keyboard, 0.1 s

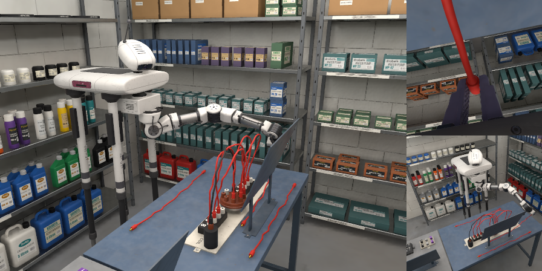R 438 709 1837, 28 76 59, -91 0 43, 15. Base. Camera 835, 0 31 95, 100 1 0

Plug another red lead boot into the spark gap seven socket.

> d5 r20 w12 i2 e2 l1 x15
